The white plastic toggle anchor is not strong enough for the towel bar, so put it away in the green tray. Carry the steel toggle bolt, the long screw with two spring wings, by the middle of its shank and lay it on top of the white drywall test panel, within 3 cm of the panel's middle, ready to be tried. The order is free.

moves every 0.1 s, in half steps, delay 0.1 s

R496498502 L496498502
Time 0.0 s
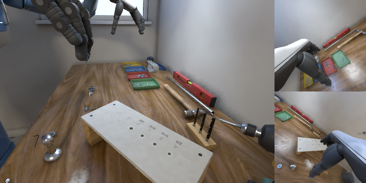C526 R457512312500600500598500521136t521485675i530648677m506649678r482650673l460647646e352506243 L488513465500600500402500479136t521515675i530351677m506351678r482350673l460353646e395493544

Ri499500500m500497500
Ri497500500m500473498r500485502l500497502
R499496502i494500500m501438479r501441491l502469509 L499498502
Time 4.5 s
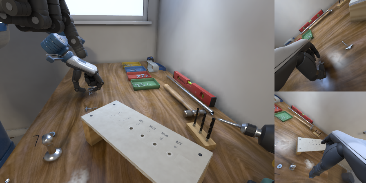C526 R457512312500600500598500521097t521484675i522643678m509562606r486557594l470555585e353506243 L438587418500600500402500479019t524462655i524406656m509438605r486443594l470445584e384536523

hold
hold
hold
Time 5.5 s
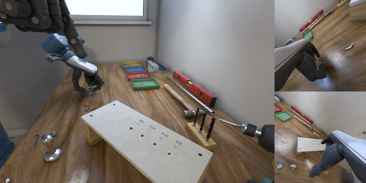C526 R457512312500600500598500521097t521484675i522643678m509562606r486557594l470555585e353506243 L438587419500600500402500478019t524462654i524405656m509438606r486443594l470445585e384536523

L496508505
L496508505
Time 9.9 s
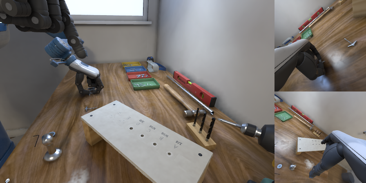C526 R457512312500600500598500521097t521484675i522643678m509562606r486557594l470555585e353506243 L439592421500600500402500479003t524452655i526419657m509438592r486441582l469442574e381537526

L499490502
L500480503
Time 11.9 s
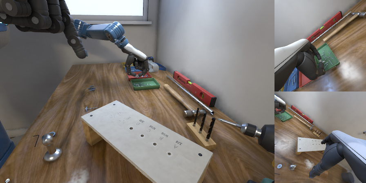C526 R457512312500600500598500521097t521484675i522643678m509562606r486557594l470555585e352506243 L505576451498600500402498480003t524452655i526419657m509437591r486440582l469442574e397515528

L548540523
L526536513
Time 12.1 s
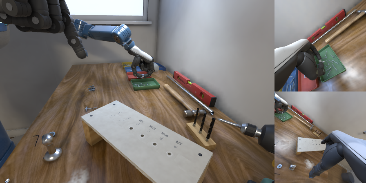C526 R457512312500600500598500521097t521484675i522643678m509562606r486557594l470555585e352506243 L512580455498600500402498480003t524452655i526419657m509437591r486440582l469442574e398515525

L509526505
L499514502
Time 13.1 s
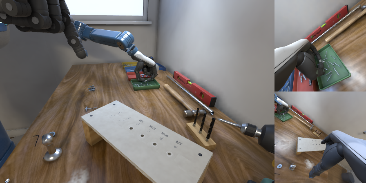C526 R457512312500600500598500521097t521484675i522643678m509562606r486557594l470555585e352506243 L516587457500600500402500480003t524452655i526419657m509437591r486440582l469442574e398518523

L499508502e505496494
L497508500e505498494
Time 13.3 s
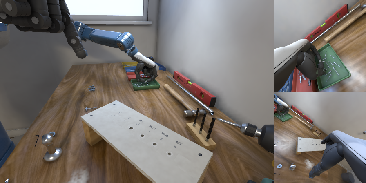C526 R457512312500600500598500521097t521484675i522643678m509562606r486557594l470555585e352506243 L516588457500600500402500480003t524452655i526419657m509437591r486440582l469442574e398518522

L499508502
L497508500
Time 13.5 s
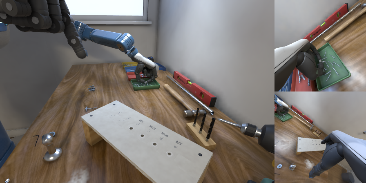C526 R457512312500600500598500521097t521484675i522643678m509562606r486557594l470555585e352506243 L517589457500600500402500480003t524452655i526419657m509437591r486440582l469442574e398518522

L497496500
hold
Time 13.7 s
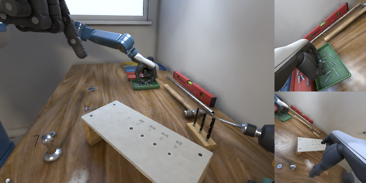C526 R457512312500600500598500521097t521484675i522643678m509562606r486557594l470555585e353506243 L517590457500600500402500480003t525453655i526419656m509437591r486440582l469442574e398518522

hold
hold
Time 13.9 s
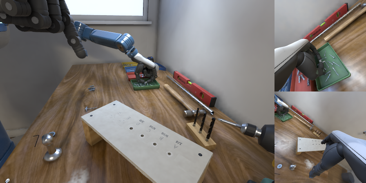C526 R457512312500600500598500521097t521484675i522643678m509562606r486557594l470555585e353506243 L516589457500600500402500480003t525453655i526419657m509437591r486440582l469442574e398518522

hold
hold
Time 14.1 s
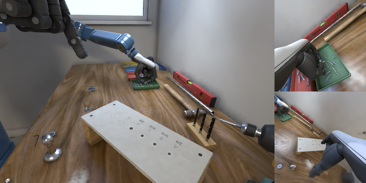C526 R457512312500600500598500521097t521484675i522643678m509562606r486557594l470555585e353506243 L516590457500600500402500480003t525453655i526419657m509437591r486440582l469442574e398518522

R495506509500494500500t500501500i499501500 Li500503499
R492516519500488500500t500504501i499498500 L498496503t500498499i500501499
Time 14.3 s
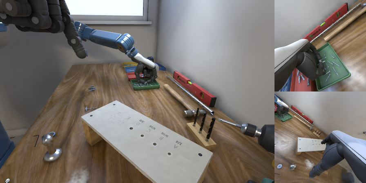C526 R457512312500600500598500521097t521484675i522643678m509562606r486557594l470555585e353506243 L516590457500600500402500480003t525453655i526419657m509437591r486440582l469442574e398518522

R487532538500478500500t500507501i500494500 L498494503t500501500i501500500
R483546553500468500500t500509501i500491500 L499492502i500499500
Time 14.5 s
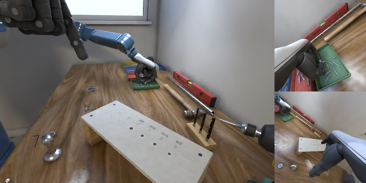C526 R456514314500600500597500525095t521486676i521643678m509562606r486557594l470555585e352507243 L516589457500600500402500480003t525453655i526419657m509437591r486440582l469442574e398518522

R481554559500462500500t500510501i500490500 L497490500
R481554559501460498500t500510500i500490500 L497486500t500502500i499495500m500501504r500501503l500501502
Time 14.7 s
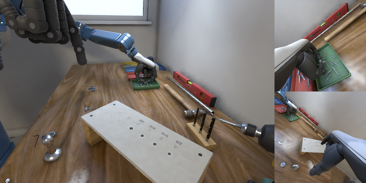C526 R455519319500600499593500536086t522492676i521637678m509562606r486557594l470555585e352508244 L516589457500600500402500480004t525453655i527419657m509437591r486440582l469442574e398518523

R482554560503460500500t500511500i500490500 L497476500t500505500i499493500m500501508
R482556560503462500500t500511500i500490500 L496462502t500503500m500500509r500502509l501502508
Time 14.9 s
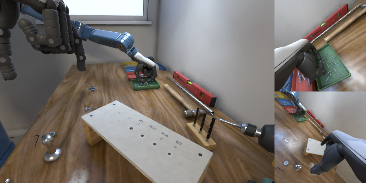C526 R453525325500600499587500549077t522498677i521630678m509562606r486557594l470555585e351509244 L516588457500600500402500480005t525454655i526417657m509437592r486441582l469442574e398518523

R484556559503462500500t500511500i500489500 L492440501t500501500m500500508
R484556559503462500500t500511500i500489500 L483424499m500500506r500501506l500500504e507470516
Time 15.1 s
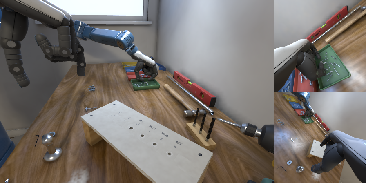C526 R452531331500600499580501560066t522505677i521624678m509562606r486557594l470555585e352509244 L516584457500600500402500480010t525457655i525412657m509438598r486442586l469443577e398516524

R485554560503462500500t500510500i500489493 L471414495t500499499m500500503r500500503l500500503
R485556560503462500500t500509498i500489487 L462418493m500500503r500500503
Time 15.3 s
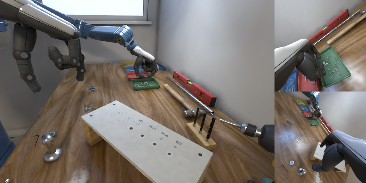C526 R451537337500600499570501571056t522512677i521616678m509562606r486557594l470555585e354508244 L515577456501600500402501480010t525456655i525411657m509438603r486443591l470444582e398514526

R487556558504462498500t500509493i502490482 L458430492
R488556557504462498500t500510485i502491485 L458444492l501501501
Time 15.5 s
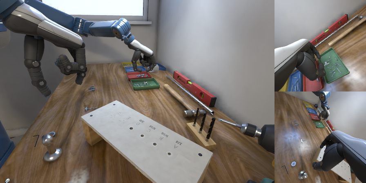C526 R449543343499600499560501580045t522518676i521608671m509562606r486557594l470555585e357507244 L511569456501600500402501479010t524456655i525411657m509438604r486443593l469444583e398511529

R489556558503462500500t501508484i502491491 L467462494
R491558559501460498500t500503492i501491497 L477476497
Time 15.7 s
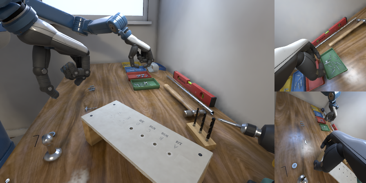C526 R448549349500600499548501588035t522525670i523601659m509562606r486557594l470555585e361508246 L507563455501600500402501479010t524456654i525411657m509438605r486443594l470444584e397510531

R492558561503460500500t501504492i501495500 L488490498
R494558559503462500500t501506494i501495500
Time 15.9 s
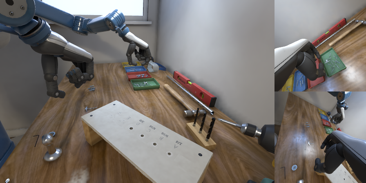C526 R448555355500600499535501594029t523529660i524596656m509562605r486557594l470555585e365512249 L505560454501600500402501480010t525456654i525411657m509438605r486443594l470445584e397509532

R495558557503462500500t501509495i500495500 L497498500
R493560556501462498500t501510498
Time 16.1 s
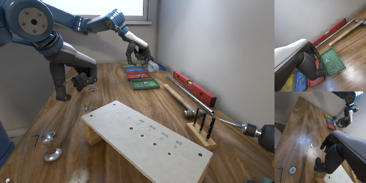C526 R447562361499600499522501598024t523532656i525593657m509562605r486557594l470555585e370519254 L504560454500600500402500480010t525456654i525411657m509438605r486443594l470445584e397509532

R496558556501462498500t501508500
R499558556501462498500t501503500
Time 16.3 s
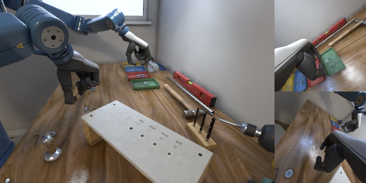C526 R447568367500600499508501600017t524538655i524590657m509561605r486557594l470555585e374525259 L504560454500600500402500480010t525456654i525411657m509438605r486443594l470445584e397509532

R503556551503464500500t500501500i500499500
R505552545502468501500t500502500
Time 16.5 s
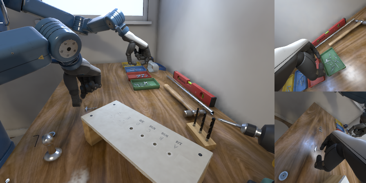C526 R447575372500600500494500600013t524542655i525590657m509561605r486557594l470555585e378531265 L504560454500600500402500480010t525456654i525411657m509438605r486443594l470445584e397509532

R506542538500478500500t500500499i500498499r500500499
R506534531500486497500t500504498i501494497m500500497r500500497l501501498
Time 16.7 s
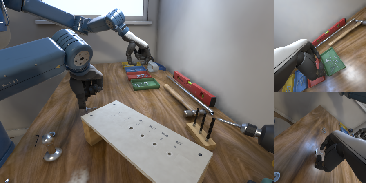C526 R448581377499600500481500598013t524542655i525590657m509561605r486557594l470555585e382535271 L504560454500600500402500480010t525456654i525411657m509438605r486443594l470445584e397509532

R504524521500492497500t500502500i500499500m500501500r500499500l501500500
R502516514t500503499i500498499m500501500r500500499l501500500
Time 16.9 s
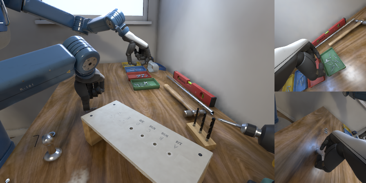C526 R449585380500600500476500597011t524543654i525588656m509561604r486557593l470555584e384538275 L504560454500600500402500480010t525456654i525411657m509438605r486443594l470445584e397509532

R501506508t500500501i499502501m500501502r500500501l500500501
hold
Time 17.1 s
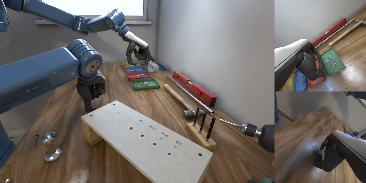C526 R449587382500600500474500597009t524545654i525588656m509562604r486557593l470555584e385539277 L504560454500600500402500480010t525456654i525411657m509438605r486443594l470445584e397509532

Ri500501501m500500501r500500501
hold
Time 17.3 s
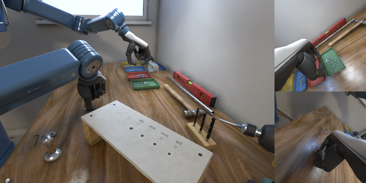C526 R449587382500600500474500597010t524545654i525589657m509562605r486557594l470556584e385539277 L504560454500600500402500480010t525456654i525411657m509438605r486443594l470445584e397509532

R497498500
hold
R497496500
R496496502
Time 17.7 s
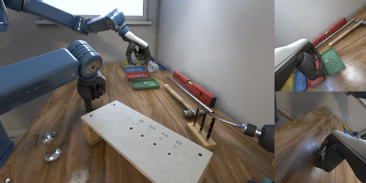C526 R449587382500600500475500597010t524545654i525589657m509562605r486557594l470556584e385539277 L504560454500600500402500480010t525456654i525411657m509438605r486443594l470445584e397509532

R496496502
hold
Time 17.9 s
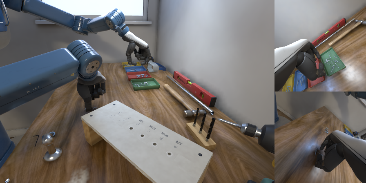C526 R449587382500600500475500597010t524545654i525589657m509562605r486557594l470556584e385539277 L504560454500600500402500480010t525456654i525411657m509438605r486443594l470445584e397509532

hold
R499500502
R498504503
R498506506
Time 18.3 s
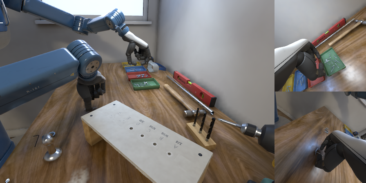C526 R449587382500600500475500597010t524545654i525589657m509562605r486557594l470556584e385539277 L504560454500600500402500480010t525456654i525411657m509438605r486443594l470445584e397509532

R497508507
R498506509
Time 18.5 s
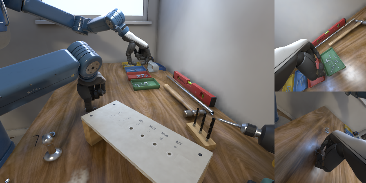C526 R449588383500600500475500597010t524545654i525589657m509562605r486557594l470556584e385539277 L504560454500600500402500480010t525456654i525411657m509438605r486443594l470445584e397509532

R499508507
R501506508
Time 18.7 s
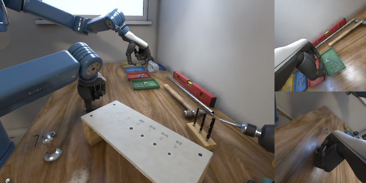C526 R449589383500600500475500597010t524545654i525589657m509562605r486557594l470556584e385540278 L504560454500600500402500480010t525456654i525411657m509438605r486443594l470445584e397509532

R499508507
R501506508
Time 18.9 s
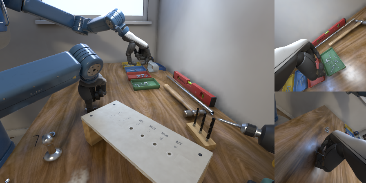C526 R449590384500600500475500597010t524545654i525589657m509562605r486557594l470556584e385541279 L504560454500600500402500480010t525456654i525411657m509438605r486443594l470445584e397509532

R501506508
R501506508
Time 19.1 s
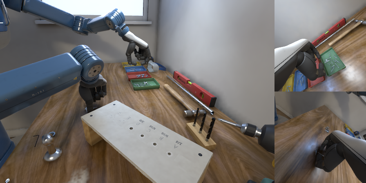C526 R449591385500600500475500597010t524545654i525589657m509562605r486557594l470556584e385541280 L504560454500600500402500480010t525456654i525411657m509438605r486443594l470445584e397509532

R501508506
R497496500
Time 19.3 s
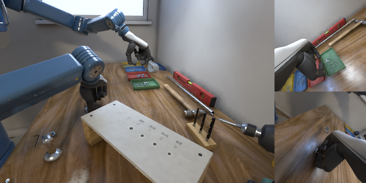C526 R450592386500600500475500597009t524545654i525589656m509562605r486557594l470556584e386542280 L504560454500600500402500480010t525456654i525411657m509438605r486443594l470445584e397509532

R497496498i499501501
hold
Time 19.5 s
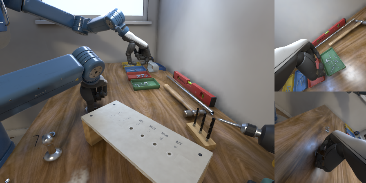C526 R450592386500600500475500597009t524545654i525588656m509562605r486557594l470556584e386542280 L504560454500600500402500480010t525456654i525411657m509438605r486443594l470445584e397509532

hold
hold
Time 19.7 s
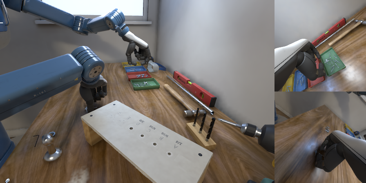C526 R450592385500600500475500597010t524544655i525589656m509562605r486557594l470556584e385542280 L504560454500600500402500480010t525456654i525411657m509438605r486443594l470445584e397509532

hold
Rt500502500i500499500
Rt500505500i500495500
hold
Rt500504500i501495500
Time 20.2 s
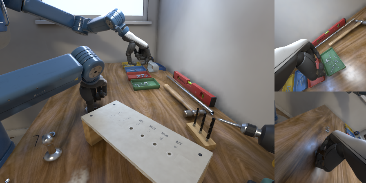C526 R450592385500600500475500597007t524546655i525588656m509562605r486557594l470556584e385542280 L504560454500600500402500480010t525456654i525411657m509438605r486443594l470445584e397509532

Ri501495500
Rt500502500i501495500
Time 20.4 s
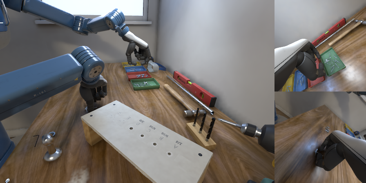C526 R450592385500600500475500597003t524549655i525585657m509562605r486557594l470556584e385542280 L504560454500600500402500480010t525456654i525411657m509438605r486443594l470445584e397509532

Rt500503500i500495500
Rt500503500i500495500
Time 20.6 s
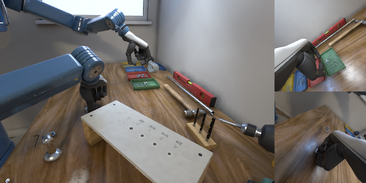C526 R450592385500600500475500597000t524550655i526581657m509562605r486557594l470556584e385542280 L504560454500600500402500480010t525456654i525411657m509438605r486443594l470445584e397509532

Rt500504500i500495500
Rt500504500i500495500
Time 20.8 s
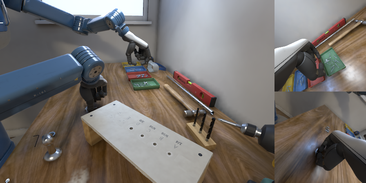C526 R450592385500600500475500597000t524552655i526579657m509562605r486557594l470556584e385542280 L504560454500600500402500480010t525456654i525411657m509438605r486443594l470445584e397509532

Rt500504500
Rt500504500
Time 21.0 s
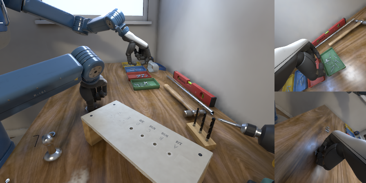C526 R450592385500600500475500597000t524555655i526576657m509562605r486557594l470556584e385542280 L504560454500600500402500480010t525456654i525411657m509438605r486443594l470445584e397509532

R498500499t500501500i500499500
Rt500502499i500497499m500500499r500500499l500500499
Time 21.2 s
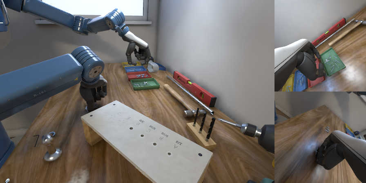C526 R450592385500600500475500597000t524556655i526575657m509562605r486557594l470556584e385542280 L504560454500600500402500480010t525456654i525411657m509438605r486443594l470445584e397509532

Ri501496498m500500496r500500496l501500497
R499500502t501503498i501496498m500500495l501501496
